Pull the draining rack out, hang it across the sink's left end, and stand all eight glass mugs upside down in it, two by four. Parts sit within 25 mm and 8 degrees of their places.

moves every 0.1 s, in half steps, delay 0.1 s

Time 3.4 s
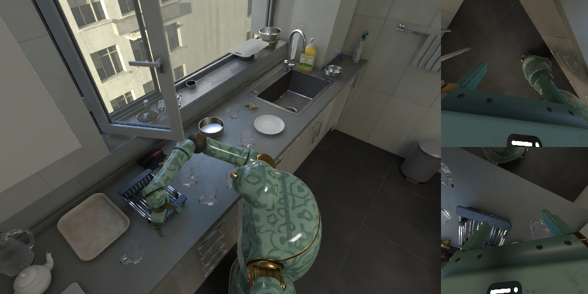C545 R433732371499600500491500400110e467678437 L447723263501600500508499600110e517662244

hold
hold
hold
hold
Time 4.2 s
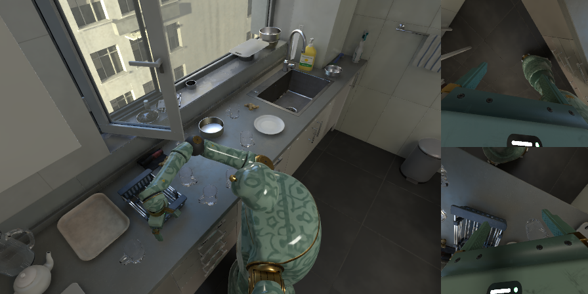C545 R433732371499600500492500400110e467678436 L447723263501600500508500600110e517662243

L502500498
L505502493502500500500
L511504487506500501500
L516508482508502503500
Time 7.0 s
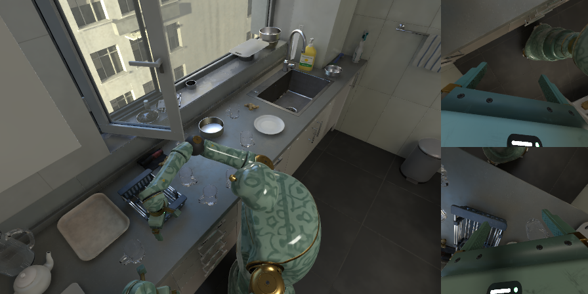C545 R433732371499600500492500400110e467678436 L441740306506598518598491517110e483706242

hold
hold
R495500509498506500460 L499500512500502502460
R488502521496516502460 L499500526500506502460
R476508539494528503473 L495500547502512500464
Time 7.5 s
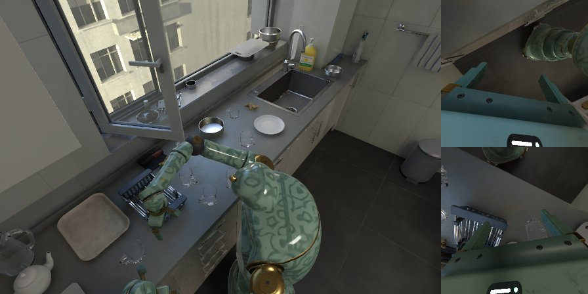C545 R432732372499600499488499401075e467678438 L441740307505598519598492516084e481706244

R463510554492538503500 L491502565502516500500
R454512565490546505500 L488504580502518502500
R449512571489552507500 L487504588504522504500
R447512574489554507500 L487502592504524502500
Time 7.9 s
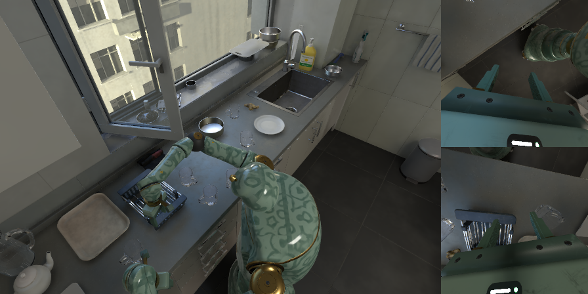C545 R423734384494600493459491409063e468683450 L438741323507598519600492503064e470707254

R449512573488556505500 L485502592504522502500
R449514573488556505500 L485502590504522504500
R447514574489554507500 L487504590504522504500
R447512576489554507500 L487504592504522502500
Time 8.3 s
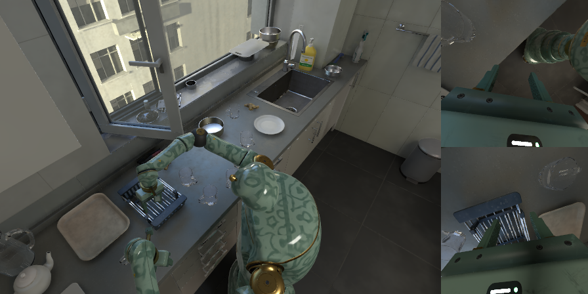C545 R411737401486598488425481436063e470688460 L435741343510597521599493485064e459708271

R447510576489554507500 L487502592504522502500e464514586
R447512576489554507500 L487502590504522504500
R447512576489554507500 L487504590504522504500
R447512574488554505500 L485504590504522504500
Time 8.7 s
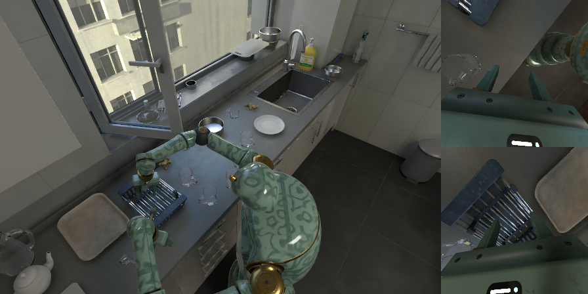C545 R399740418476596486407473474063e473693467 L432742363512597521595495468064e452710290

R447512576488554505500 L485502590504524504500
R447512576489554507500 L485502590504524504500
R448512578489554507500 L487504590504522504500
R448510578489554507500 L487504590504522504500
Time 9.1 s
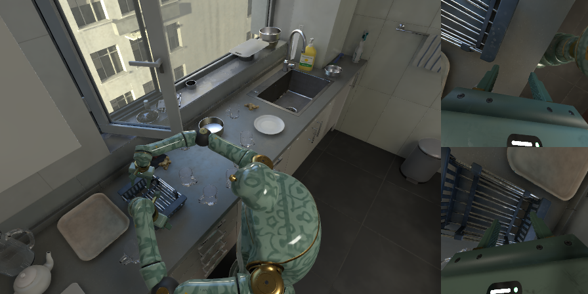C545 R387743435467594489406469517063e473697468 L429743384515597521587497451064e451710312

R449512573491554507500 L485504586504520504500
R456518563491546507500 L487512572504518504500
R465524550492536505500 L491520555502514502500
R477528532496524502500 L493524533502508502500
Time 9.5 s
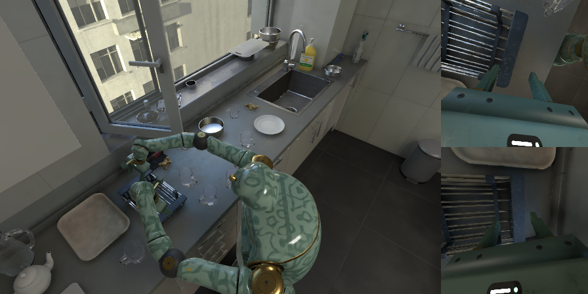C545 R377747451460592495421469553063e470702464 L427746401518596521579499438064e455710332

R487526515498514502500 L496524517
R494518503 L496516504
R500508500 L498508500
hold
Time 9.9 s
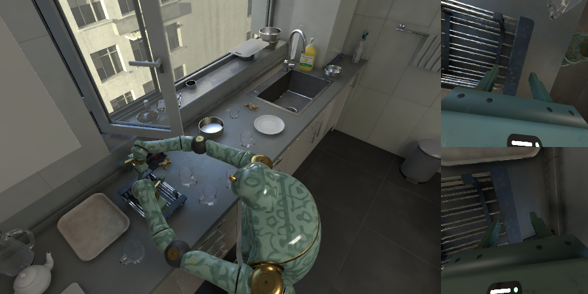C545 R374752455459591497427469561063e469704463 L426750405518596521577500437064e456712334

hold
hold
hold
hold
R502498498 L502498498
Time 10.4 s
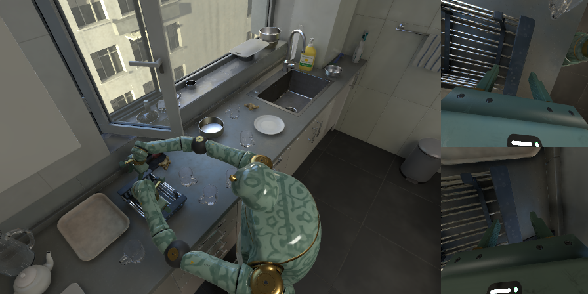C545 R374752455459591497427469561063e469704463 L426751405517596522577500437064e456712334

hold
L502498498
hold
hold
R500504500 L504504502500502500500
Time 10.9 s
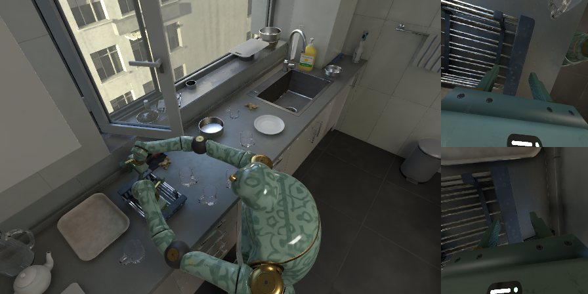C545 R374752455459591497427469561063e469704463 L426750405517596521577500437064e456712334

R500512498 L508512503
R500524498 L513524505
R498532500502502502500 L515532505
R498532500 L512534503
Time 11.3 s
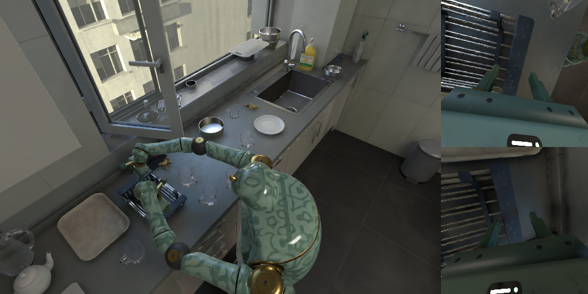C545 R374757455459591498427468561063e469707462 L428755406518596521577500436064e456716333

R502530500500500500500 L508534501500502500500
R502520500 L504532502
R502512500 L502528502
L502516500
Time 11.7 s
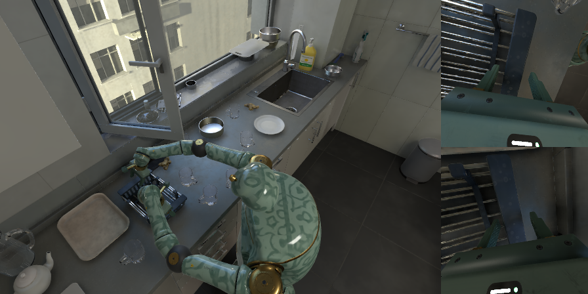C545 R374763455459591498427468561063e469710462 L429763406518596521576500435064e456720333

R500498500500500500460 L502506498500500500460
R500498500500500500460 L502502498500500500460
R502500498500500500460 L500500500500500500460
R500498502500500502490 L502500500500500500490
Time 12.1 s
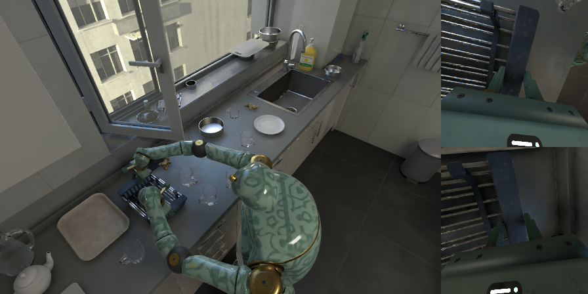C545 R374763454459591498427469561040e468710462 L429764406518596521576500436039e456721333

R500498502500500502490 L502500500500500500490
R500498502500500502490 L502500500500500500490
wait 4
R502490498 L506494497
R506482495 L508484495
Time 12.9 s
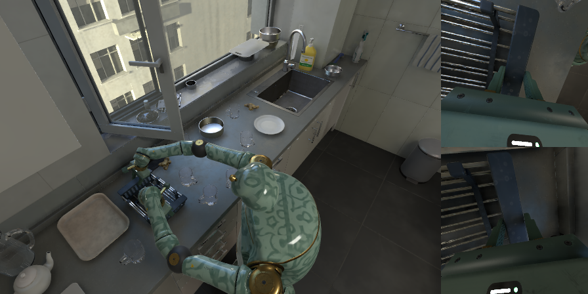C545 R374763454459591498427469561040e469710463 L429763406518596521577500436039e456721332

R511466491 L513468489
R515454486 L518454484
R518444484 L520446482
R520440482 L522440482
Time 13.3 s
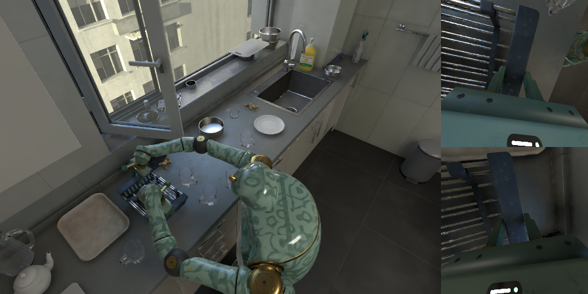C545 R377752451459591498427468561040e471705466 L433753403517596521577500436039e454717328

R520438482500500500500 L522438480
R520436480 L524440479
R520440478 L528442477502500500500
R520446476500498500500 L534448474502498500500
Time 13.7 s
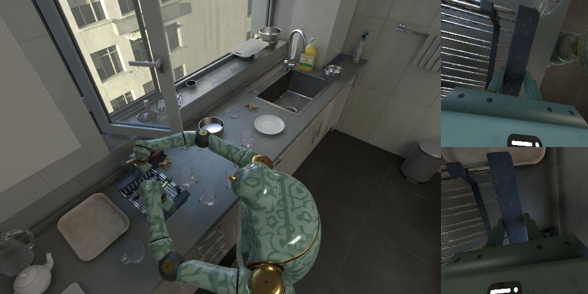C545 R381741446459591498427469560040e473697469 L437742399517596521577500436039e452709322

R519458470500494500500 L547460469502494500500
R520472462500490500500 L560472462502492500500
R519482454498488500500 L574484454502490500500
R517490446498486500500 L584490451502486498500e497496434
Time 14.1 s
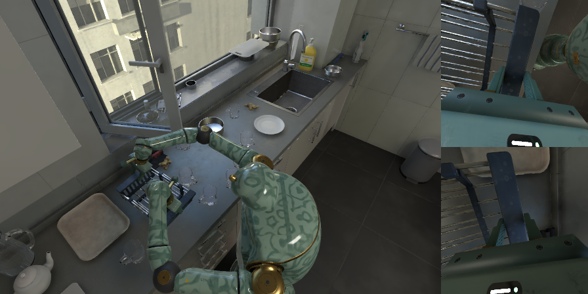C545 R386735437459591495423468555040e474693469 L449735391515596523582501442039e451705310

R518492442498484500500 L588494453500486498500e500494440
R518494440500484500500 L590494455500486498500e501492452
R516494440500484500500 L588496457500486498500e503486453
R514494444500486500500 L582496460500488498500e504484463
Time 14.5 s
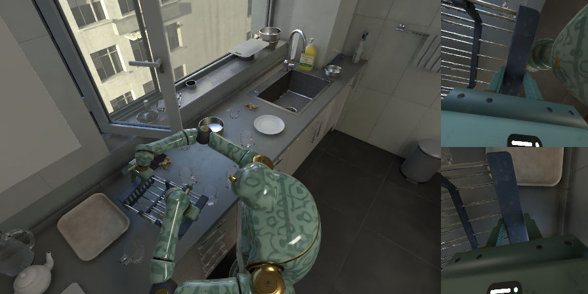C545 R390734424460591490416468544040e473693467 L467734381512596525589501454039e451703298

R512494455500488500500 L569496469500492498500e504486476
R509496467500492500500 L552496479500494498500
R502498482498496500500 L531498489
R499498494 L516498496
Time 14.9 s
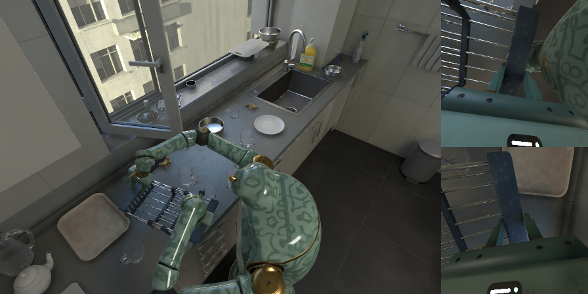C545 R392733416461591487413468539040e472692465 L477734376510596526592501460039e452700294

R498498500500500500500 L510498499
hold
hold
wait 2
B497498500
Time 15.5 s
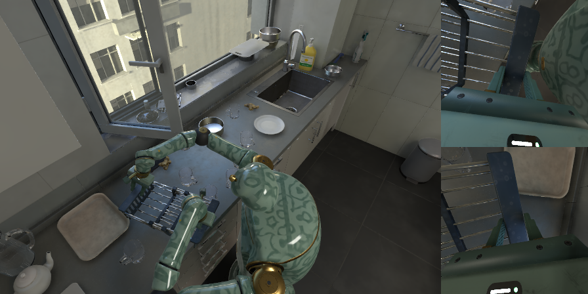C545 R392733415461591487413468538040e472692465 L477734375510596526592501460039e452700294

B492493500
B487488499
R503496506 B482484499
B477480499
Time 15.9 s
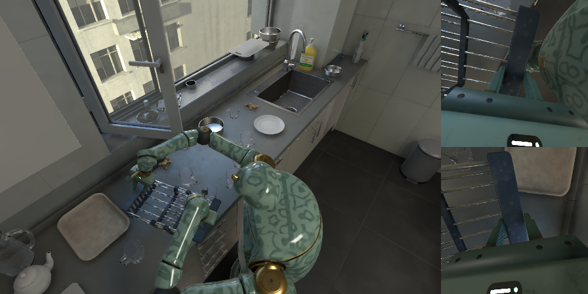C545 R398733420461591487413468539040e478692470 L483734380510596526592501460039e457700299

B473476499
B470473498
B467470498
B464468498
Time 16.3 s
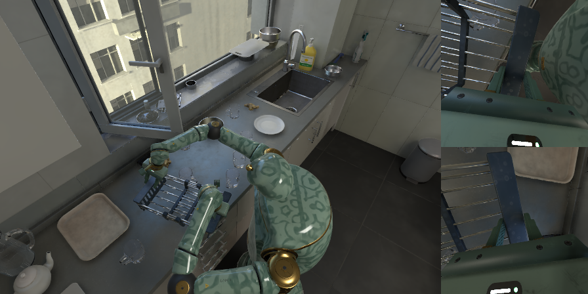C545 R410733429461591487414468539040e493692481 L495734389510596526591501460039e471700310

B463467498
B462467498
B462467498
B464468498
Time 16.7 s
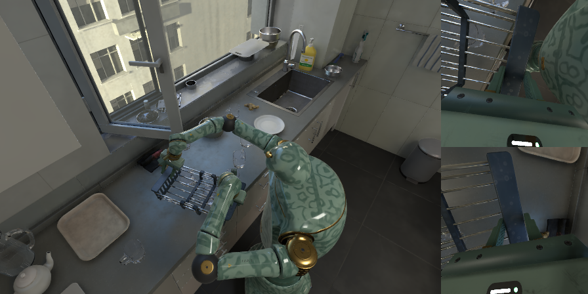C545 R429733444461591487414468540040e511692495 L513734403510596525591501459039e489700324

B466469499
B467471499
B470474498
B475478498
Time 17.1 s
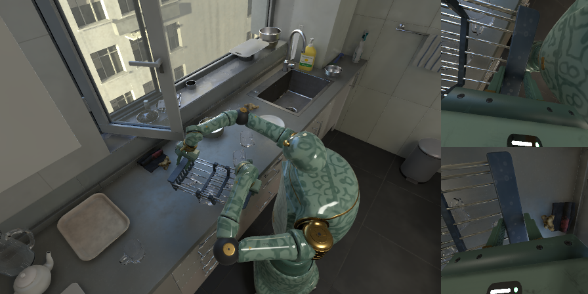C545 R445733457461591488414468540040e528692506 L529734416511596525591501459039e504700336

B479481499
B484485499
B489490500
B494495500
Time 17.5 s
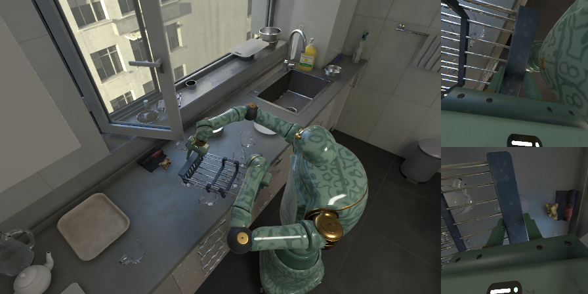C545 R455733464461591488414468540040e536692513 L539734423511596525591501458039e512700342

hold
B499498499
B498495499
B498492499
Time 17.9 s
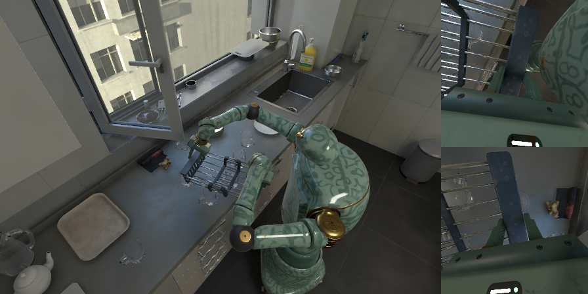C545 R456733465461591488414468540040e537692514 L540734423511596526591501458039e513700344

B497489498
B495487497
B494484497
B494482497
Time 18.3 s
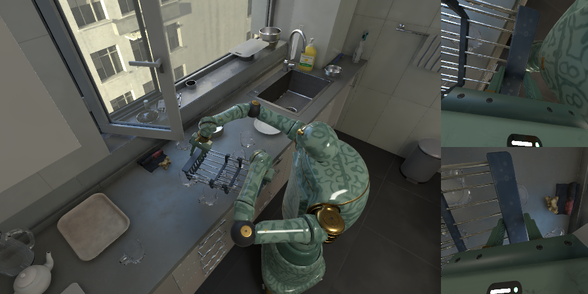C545 R459733471461591488414468541040e540692520 L542734429511596525590501457039e515700350

B494480497
B492477496
B491474495
B491472495
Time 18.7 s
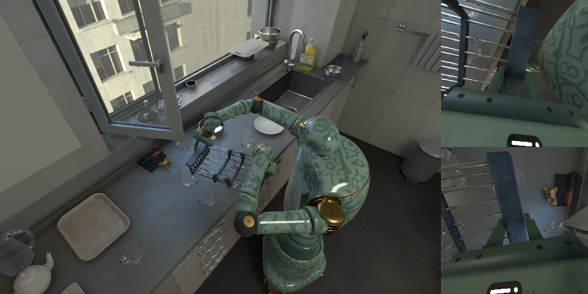C545 R463733482461591489415468542040e546692531 L547734439511596525590501456039e519700361

B490470495
B489468494
B489466494
B488464493
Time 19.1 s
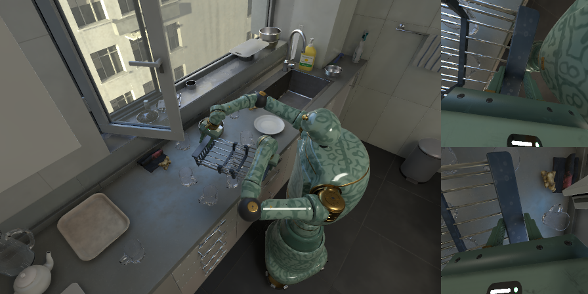C545 R471733498460591489416468543040e554692546 L553734453512596525589501455039e524700376

B487463493
B486461493
B486459493
B486457492
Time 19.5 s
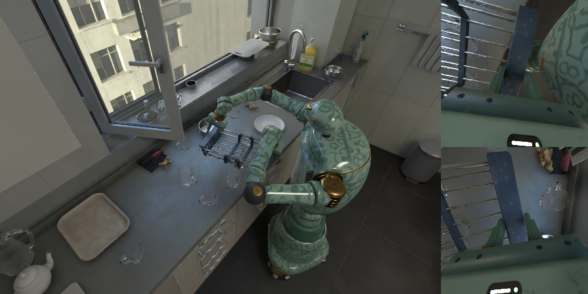C545 R480733517460591490417468545040e565692563 L562734471512596525588501453039e531700395

B485456492
B484455492
B484453492
B484452491
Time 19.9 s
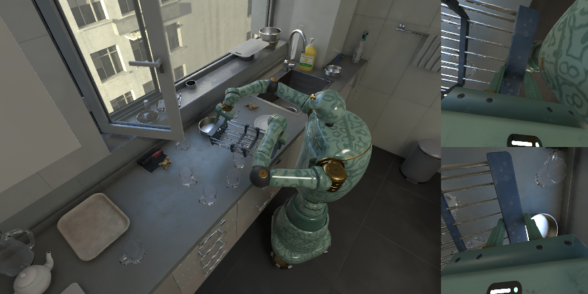C545 R492733540460591491418468547040e578692584 L572734491513596524587501451039e540700416

B484452491
B483451491
B483450491
B483449491
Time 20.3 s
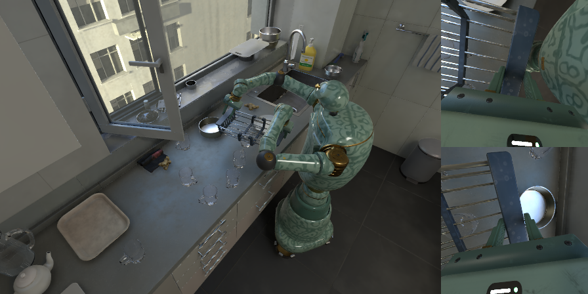C545 R505733564460591492419468550040e593692606 L584734513513596524586501448039e549700439

B483449491
B482449491
B482449490
B482449490
